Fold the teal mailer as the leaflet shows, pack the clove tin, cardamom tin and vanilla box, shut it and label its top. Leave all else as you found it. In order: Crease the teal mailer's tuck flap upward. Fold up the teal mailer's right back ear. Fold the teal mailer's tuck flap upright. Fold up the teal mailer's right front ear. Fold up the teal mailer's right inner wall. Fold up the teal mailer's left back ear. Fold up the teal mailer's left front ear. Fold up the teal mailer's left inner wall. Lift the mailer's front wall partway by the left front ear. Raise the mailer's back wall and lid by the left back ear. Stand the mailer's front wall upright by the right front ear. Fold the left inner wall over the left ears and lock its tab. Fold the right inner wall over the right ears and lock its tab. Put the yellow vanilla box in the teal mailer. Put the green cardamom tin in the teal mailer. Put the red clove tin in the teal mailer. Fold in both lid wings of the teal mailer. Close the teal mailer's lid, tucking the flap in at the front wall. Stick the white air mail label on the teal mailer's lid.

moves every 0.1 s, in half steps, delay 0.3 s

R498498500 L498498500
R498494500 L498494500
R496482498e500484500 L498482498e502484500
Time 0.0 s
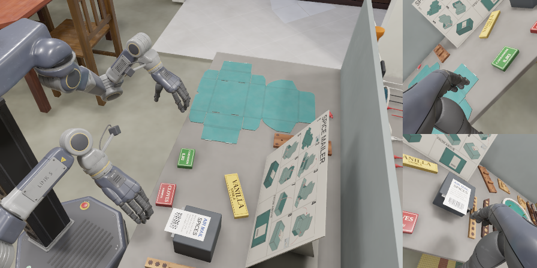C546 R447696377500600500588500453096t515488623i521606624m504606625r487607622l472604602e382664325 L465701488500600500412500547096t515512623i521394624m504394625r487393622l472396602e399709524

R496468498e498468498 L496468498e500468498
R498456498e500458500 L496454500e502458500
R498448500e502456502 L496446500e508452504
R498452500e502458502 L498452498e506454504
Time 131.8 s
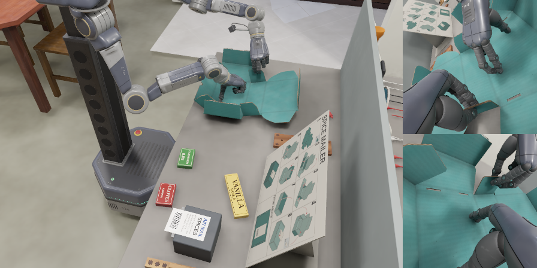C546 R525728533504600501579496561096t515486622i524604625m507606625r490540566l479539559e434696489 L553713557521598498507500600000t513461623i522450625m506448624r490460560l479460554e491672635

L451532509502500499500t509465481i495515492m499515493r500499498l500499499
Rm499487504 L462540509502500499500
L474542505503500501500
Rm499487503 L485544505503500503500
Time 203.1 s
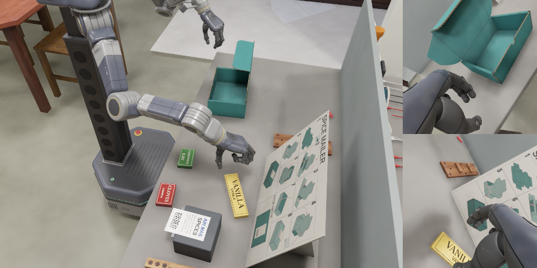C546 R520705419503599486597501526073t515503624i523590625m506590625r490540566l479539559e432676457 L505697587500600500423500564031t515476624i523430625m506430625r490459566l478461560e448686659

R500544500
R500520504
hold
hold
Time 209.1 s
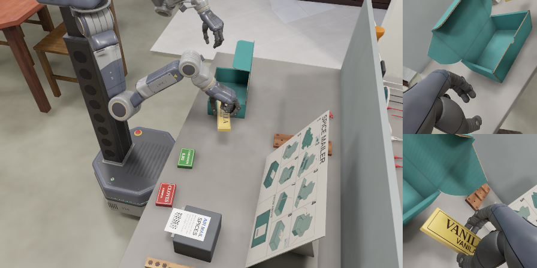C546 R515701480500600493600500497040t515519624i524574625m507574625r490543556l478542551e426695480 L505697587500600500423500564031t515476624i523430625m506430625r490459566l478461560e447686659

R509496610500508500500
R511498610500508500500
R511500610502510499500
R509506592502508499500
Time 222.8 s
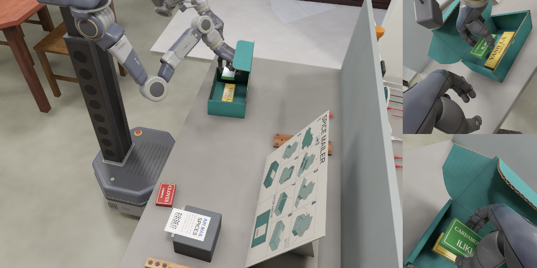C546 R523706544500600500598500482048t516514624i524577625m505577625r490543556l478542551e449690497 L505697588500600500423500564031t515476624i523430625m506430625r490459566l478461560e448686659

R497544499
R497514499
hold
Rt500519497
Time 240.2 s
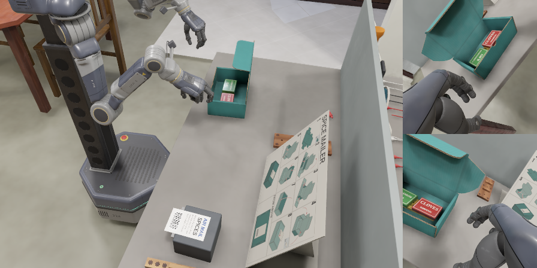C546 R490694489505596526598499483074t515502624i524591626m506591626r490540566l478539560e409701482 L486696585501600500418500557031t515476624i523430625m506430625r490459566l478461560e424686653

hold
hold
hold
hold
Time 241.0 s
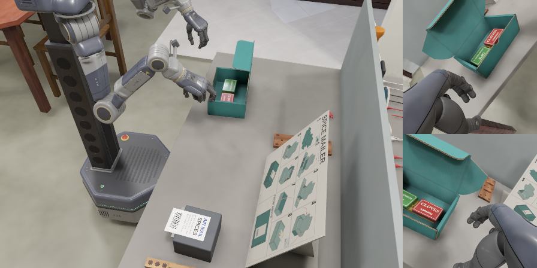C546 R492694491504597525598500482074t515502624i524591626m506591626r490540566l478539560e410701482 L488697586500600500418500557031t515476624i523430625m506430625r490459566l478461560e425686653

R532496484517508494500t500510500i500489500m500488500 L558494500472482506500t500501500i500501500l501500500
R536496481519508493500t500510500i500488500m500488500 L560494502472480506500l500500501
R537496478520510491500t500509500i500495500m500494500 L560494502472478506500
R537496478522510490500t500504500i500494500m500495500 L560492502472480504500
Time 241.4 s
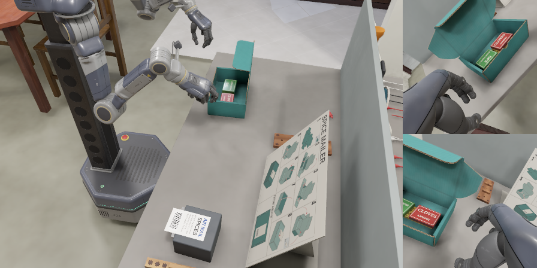C546 R496694489508594532598499479054t515512625i524582626m506581626r490540566l478539560e411700482 L494696586498599490414503551025t516472624i523431625m506432625r490460565l479461559e426687651

R537496478523510492500t500503499i500496499m500496499 L558492502470480505500e516502492
R539496479521512492500t500502500i500497500m500498500 L558494500470480505500
R539496479520512491500t500504499i500498499m500498499 L560494502472478506500
R537496480522510490500t501510498i499495499m500496498r500501498l501500498 L559494500472478506500
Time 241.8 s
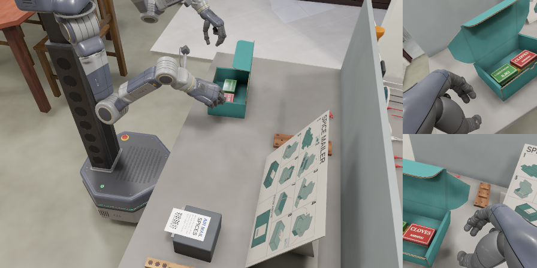C546 R505693485516588546596497472035t515522625i524572626m506571626r490540566l478539560e413700480 L508695585496595468407508536029t515475624i523431625m506431625r490460566l479461560e430689648

R538496482523510492500t500501500i500501500m500501500r500501500l501500500 L558494500472480504500
R539496484521510492500i500502501m500502501 L558494500472480504500
R539496484520510491500r500500501l500500501 L557494498472480506500
R539496486522512490500 L556494497472480506500e523496492
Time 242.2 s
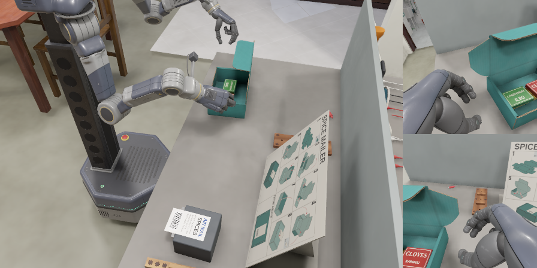C546 R514692481525578558593497464026t515527624i523567625m506567624r490540566l479539559e415699479 L522693585498585448402510519029t515475624i523431625m506431625r490460566l479461560e434689646

R540498492521512492500 L556494497472478506500e522496490
R538498510519510493500 L557494492472478504500e522498485
R535496526517508494500 L553496483472480504500
R528498537513506495500 L540496458474482505500
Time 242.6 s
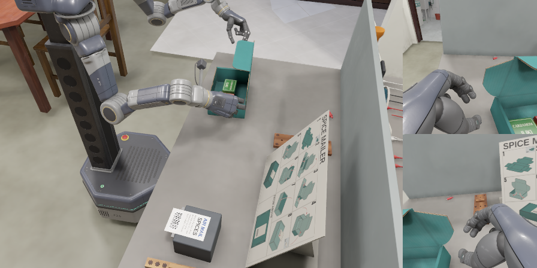C546 R525691478535564568589498455029t515525624i524569626m506569625r490541566l479539560e419697478 L537692584505570429400507500029t515475624i523431625m506431625r490460566l479461560e440689643

R524496542509504495500 L525496435481486505500
R515498541 L507496431490492502500
R507500536 L494498443
R500498523 L490498467
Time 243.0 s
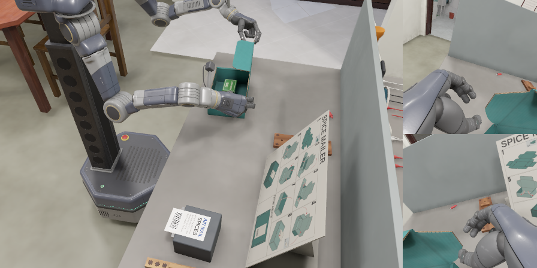C546 R532690483541555573587500451029t515525624i524569626m506569625r490541566l479539560e421697480 L547690578512556418401501486029t515475624i523431625m506431625r490460566l479461560e444689639

L494498489
hold
hold
hold
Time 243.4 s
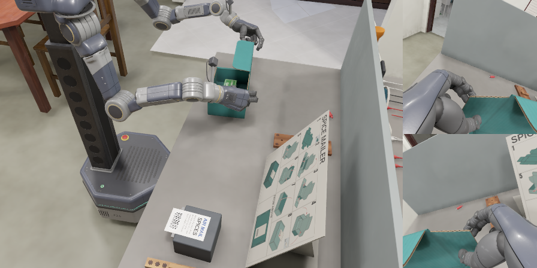C546 R535690490542553574587500450029t515525624i524569626m506569625r490541566l479539560e421698482 L548690566515553416401500483029t515475624i523431625m506431625r490460566l479461560e446691634

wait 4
Rt500505500i500494500m500495500 Lt500496500i500504500m500505500
hold
Ri500494500m500495500 Lt500496500i500505500m500505500
Rt500504500i500494500m500495500 Lt500496500i500505500m500505500
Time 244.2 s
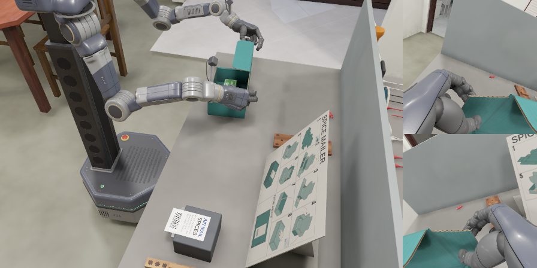C546 R535690490542553574587500450029t515525624i524569626m506569625r490541566l479539560e421698482 L548690566515553416401500483029t515475624i523431625m506431625r490460566l479461560e446691634

Ri500494500m500495500 Li500505500m500505500
Rt500503500i500494500m500495500 Lt500497500i500505500m500505500
Rt500504500i500493500m500495500 Lt500496500i500505500m500505500
Rt500504500i500493500m500495500 Li500505500m500505500
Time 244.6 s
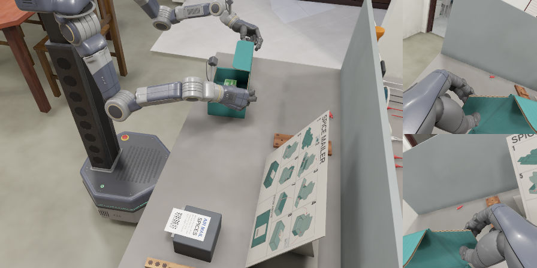C546 R535690490542553574587500450016t515531624i524561626m506562625r490541566l479539560e421698482 L548690566515553416401500483017t515470624i523438625m506438625r490460566l479461560e446691634

Rt500504500i500494499m500494500 Lt500496500i500505500m500505500
Rt500504500m500494500 Lt500496500i500505500m500506500
Rt500504500m500499499 Lt500496500i500505500m500501500
Rt500507498i499496499m500497498r500500499l500500499 Lt500499500i500501500m500502499
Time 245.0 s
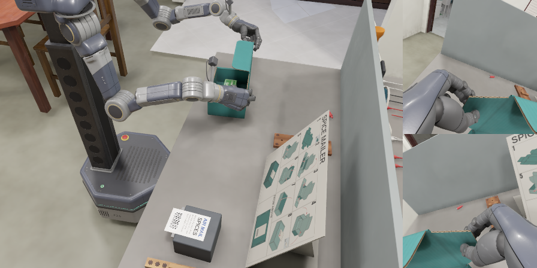C546 R535690490542553574587500450004t515535624i524553626m506556626r490541566l479539560e421698482 L548690566515553416401500483007t515466624i524444626m506444626r490460566l479461560e446691634

Rt501515494i498492497m499493495r500500497l500500497 L497498499t500492497i499503498m500505497r500500499l500500499
Rt502520491i497489495m499489494 Lt501485494i498506497m499509495r500500497l500500497
Rr500500497l501500497 Lt502480492i498509496m499511494l501500497
Rt503520492i497489496r500500497l501501497 Lr500500497
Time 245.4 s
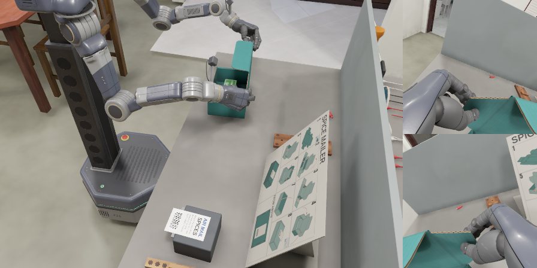C546 R535690490542553574587500450000t515537624i524551626m507554626r490541565l479539559e421698482 L548690566515553416401500483002t515464625i524448626m506446626r490460566l479461560e446691634

R492498501500504500500m499490495 L492498501500496500500m499512495r500500497l501499497
R481498505500510500500r500500497l500500498 L481498501500492500500
R474498511500520500500r500500497l500500498 L473498497500482500500r500500497
R472500517500528500500 L468498493500472500500m499511494r500499497l500500498
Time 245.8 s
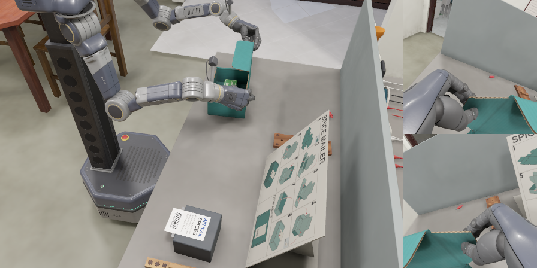C546 R535690491542553573587500450000t515538624i525549625m507553625r490540561l479540555e421698482 L548690566515553416402500483000t515461624i523449625m507447625r490460563l479461557e446691634

R472500523500534500500m498491496r500501498l500501498 L465498487500466500500e459532457
R475500530500536500500 L465500479500464500500t504482493r500499497l500499498
R477500536500536500500 L464500473498466501500
R479502542502534499500t504521492i495490495r499501499l500501499 L465502468498466501500
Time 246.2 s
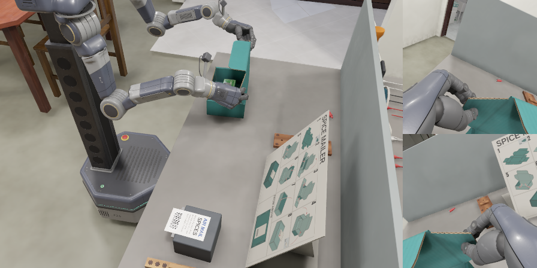C546 R530690492554553565577500436000t515538624i525548625m507552625r491540558l479540553e415701487 L543690567529553420406500466000t514461623i523450624m507447626r490459559l479460554e440696630

R484502544502532499500 L469502467497466499500r500499499l500499498
R486502543499532498500i494487494m500494497r499501499 L472500465497466499500
R490504542499528498500 L477502466500472500500t501481492i497510496m498507496r500499499
R495504540502522499500 L481502464499480498500
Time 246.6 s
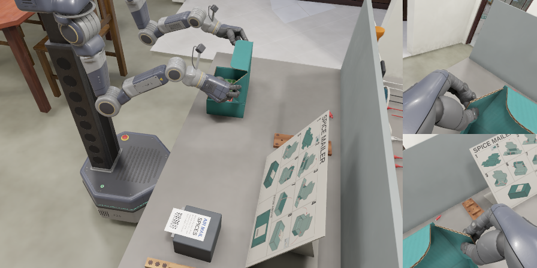C546 R526690497570553548556501417000t516538624i525550626m505550624r490542557l478541551e407704495 L537690563549553431419500442000t517462624i524448625m507449624r490459557l478459552e431701619

R498506537502514499500 L484504463497488499500
R498508535501504497500 L484506463497496499500
R499510532t501520491i499485494m500494497r500501499 L486506467497504499500
hold
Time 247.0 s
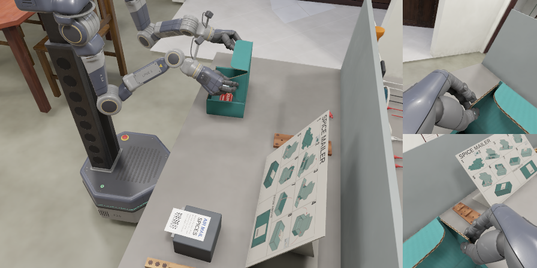C546 R524690503580552531537500407000t516538624i521553626m506551624r490542556l478542551e406704498 L534690559564552443433501426000t517462624i523446626m505449624r490458556l478458550e431702614

R502508523503492501500 Lt499481493r500499500
Rt498520492
R504504522
L492506477t498481492m500509496
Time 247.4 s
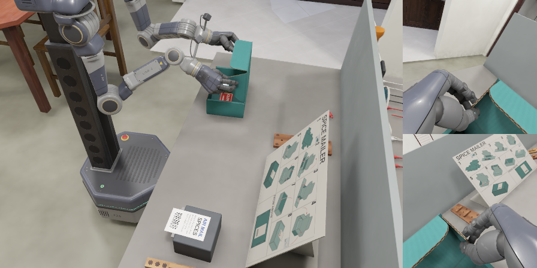C546 R523690504581551528533499406000t519538624i525555627m506552625r490543556l478542551e406704498 L533690557567550445436501423001t518462624i523444626m505447625r490458556l478458550e432702612

R497508527502490499500 L486508480498510501500
R488510532503492497500t496520492i495483493m499494497 L478512480496510499500
R482516532502492495500 L472518481495510498500t497482493
R479522531504490492500 L468524482492510495500
R477528530505490490500t499520492i494484494m499491495 L467530484492510495500
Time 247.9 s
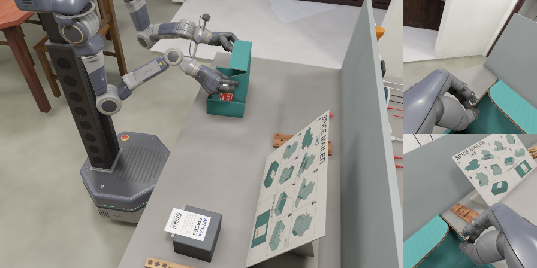C546 R522691505582549528533500405001t519537624i526555627m506552625r490543556l478542551e404704499 L532691558567549445436501423001t517462624i523444626m505447625r490457556l478458550e429703612

R478532527505490490500 L469536484492510495500t501480492m500512494
R480536526505490492500 L471538485492510495500
R480540522506490494500 L474540486492508496500
R483544519505490496500 L476542487493508498500
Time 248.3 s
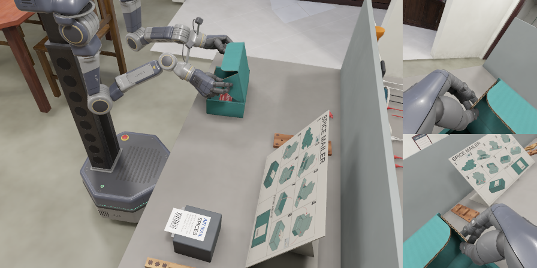C546 R518694506586542529533499405002t517538624i526556627m505553625r490543556l478542551e396705500 L527694558570542442436502423002t515462624i523444626m506446626r490457556l478458550e418704610

R487546516505492496500 L479544490493508498500
R488546515505492496500 L484544491493508498500t506481492m497514492
R492544514504492501500 L488544491494508500500
R495540510503492503500 L491538493497508503500e475494484
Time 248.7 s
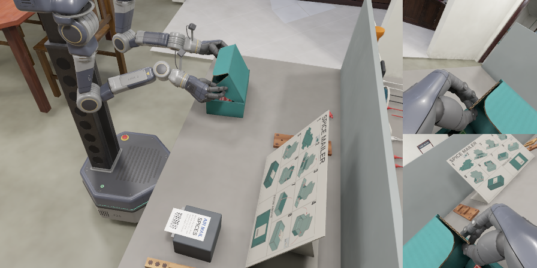C546 R513699506589533531533498406002t513538624i526555627m505554626r490543556l478542551e386704501 L523699560572534440436502424002t512462624i524444626m508444627r490457556l478458550e404704606

R498536507502494506500t507521492 L494534494498506505500
R500530506
R500526506 Lt507480492i497512495m500512494
hold
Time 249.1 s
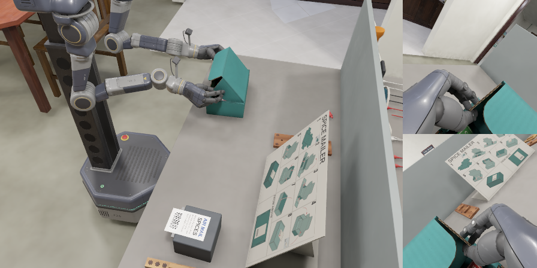C546 R511703506591526533535498406003t512536624i526555627m505554625r490543556l478542551e381703503 L521704561573528437434502425002t513463624i524445626m505446626r490457556l478458550e396702601

hold
R496514506t506518494i496488496m500492496 L496510495
R493510505500496511500t502507498i498495499m500497499 L495504498503506508500t505484494i497510496m500509496
R493508505t500499500i500501500m500501500 L495504498t505487496i497508497m500507497
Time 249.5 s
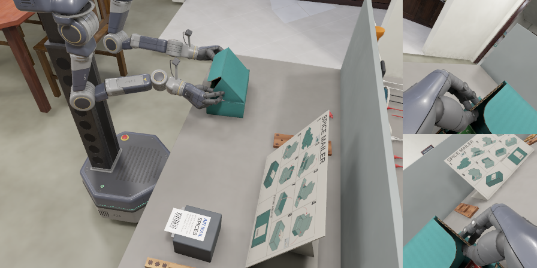C546 R511704506591527533535498406003t513536624i526554627m505553625r490543556l478542551e380703503 L521705561573528437434501425002t514463624i525445626m506446625r490457556l478458550e395702600

Rt500498500i500504501m500502500 Lt505489497i498507498m500506498
Rt501497500i500504500m500504500 L494504496t505490497i498506498m499505498
Rt500496500i500504500m500505500 Lt505492498i498506498
Rt501489500i498515498m500512500r500499502l500499501 Lt504493498m499504498l501500501
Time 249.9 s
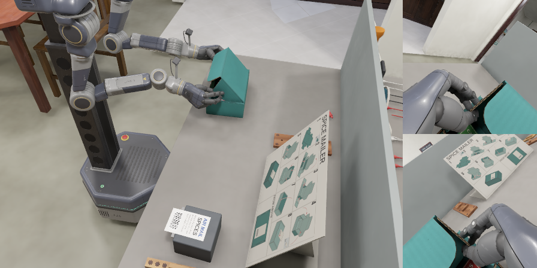C546 R510705506590530533535499406005t513535624i526555627m505554625r490543556l478542551e380703503 L521705561571530437433501425003t514464624i524445626m507446626r490457556l478458550e394702601

R499502503501498502500t501482500i498522496m500519500r500498506l501498505 Li499505498r500501501l501501502
Rt501486500i498523495m501516500r500499504l500499504 Lr500501502
Rt501493500i499510498r500499503l500499503 Lt503494499m500503499l500501502
Rt501499500i500500501r500498504l501498503 Lr500501502
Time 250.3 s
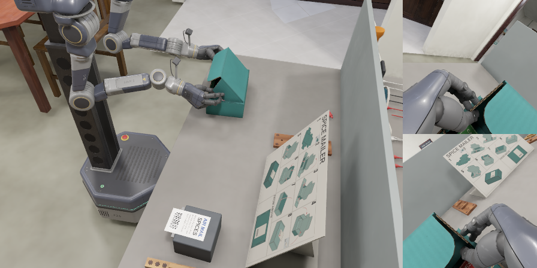C546 R510706507588531535536500407029t514524624i525569627m505567625r490542558l478540553e379703503 L521705561571530436433501426004t515464624i524445626m506446626r490457556l479458551e394702601

Li498505499
R487490498498496505500i500497501l501499502 Ll501500501
R469478496493490511500r500500502l500500501
R455466493490484519500l500501501 Lt502494498r500500501
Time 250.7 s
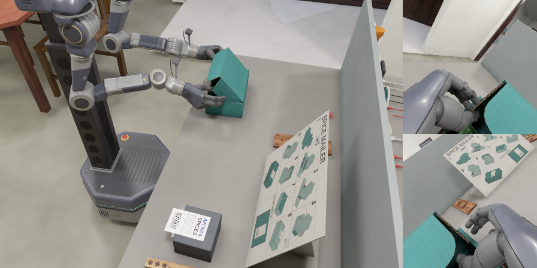C546 R510706507588531535537500407045t515517624i524579625m506576625r490540563l479538557e379703503 L520705561571530436433501426004t515465625i525445626m506446626r490458559l478459553e394702601

R448458491487480524500r500501501
R454456489485476524500r500501501l500501501 Lm500503499l500500501
R465460485483474523500
R473464484483474523500
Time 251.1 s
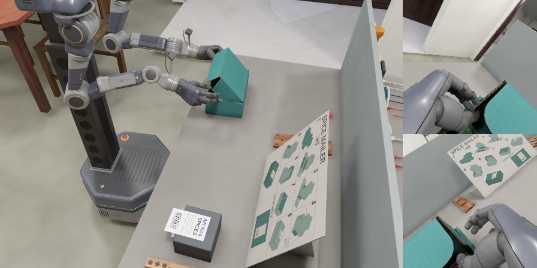C546 R503700506581542540544500410044t515517624i524577626m506576625r490539565l479538558e375701504 L520705561571530436433501426004t515464625i524445626m506446626r490459560l479459554e394702601

R480464486483474523500
R484464487480474522500
R487466488480474520500
R491466493480474520500
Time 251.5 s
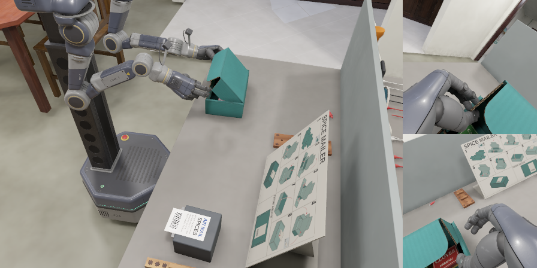C546 R495693503563561547560499420044t515517624i524577626m506576625r490540566l478539559e377702503 L520705561571530436433501426004t515465624i524445626m506446626r490459560l479459555e394702601

R494464496478474521500
R498464501477474519500
R504466505477476519500
R511468513477476519500
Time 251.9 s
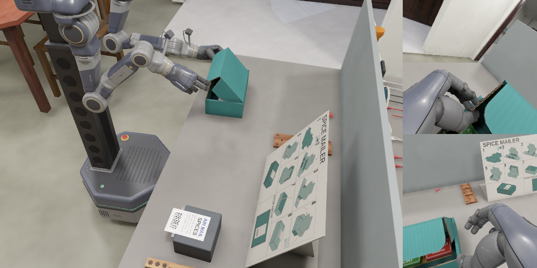C546 R492685501543577547575498434044t515517624i524577626m506576625r490540566l478539559e394705502 L520705561571530436433501426004t515465624i524445626m506446626r490459560l479459555e394702601

R521472522477476519500
R531478531477476519500
R537484538478478521500
R546490545478478523500e582456496
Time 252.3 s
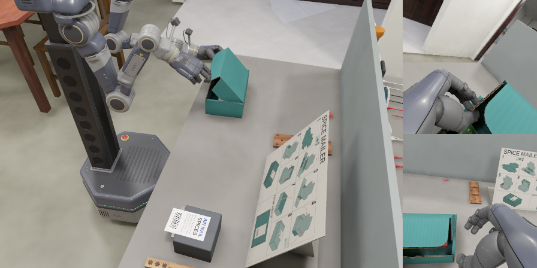C546 R493679502523589539586500450044t515517624i524577626m506576625r490540566l478539559e417702499 L520705561571530436433501426004t515465624i524445626m506446626r490459560l479459555e394702601

R553494553481478524500e575452500
R560500559481478524500
R561504563481480524500
R557516564481480524500
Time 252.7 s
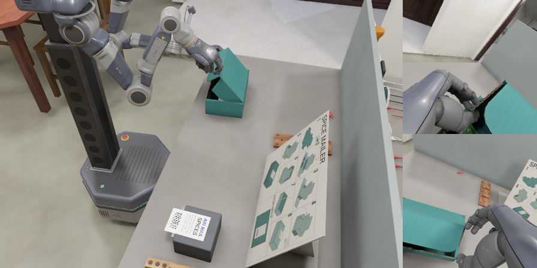C546 R502676511501597526593508465044t515517624i524577626m506576625r490540566l478539559e437693498 L520705561571530436433500426004t515465624i524445626m506446626r490459560l479459555e394702601

R551528564482480521500
R523538547488486515500
R492546524
R482536509500498500500
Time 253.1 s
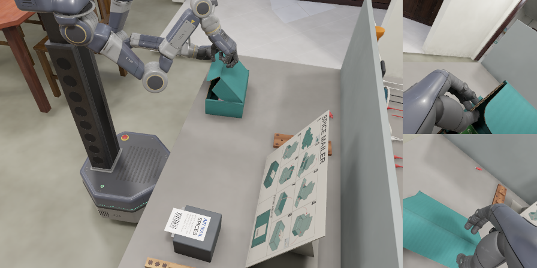C546 R514679524479597509595522478044t515517624i524577626m506576625r490540566l478539559e451681502 L520705561571530436433500426004t515465624i524445626m506446626r490459560l479459555e394702601

R490514502
hold
hold
R493504498502502499500 L497494497503502503500t501497499i499502499m500501499
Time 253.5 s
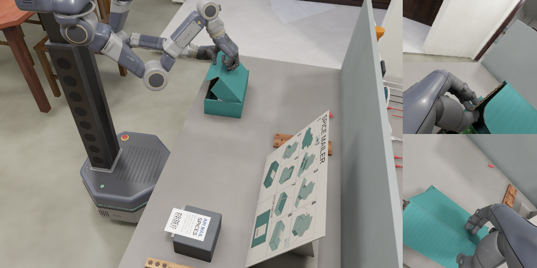C546 R514686529474597504595526482044t515517624i524577626m506576625r490540566l478539559e451681505 L520705561571530436433500426004t515465624i524445626m506447626r490459560l479459555e394702601

R489504498500504500500 L496486495504506505500t500499500i500501500m500501500
R489504498500504500500 L498486494t501501500i500499500m500498500
Rm500500501 L499492496501502502500t501502500i500497500m500497500
Rm500500501 Lt501504500i500496500m500495500
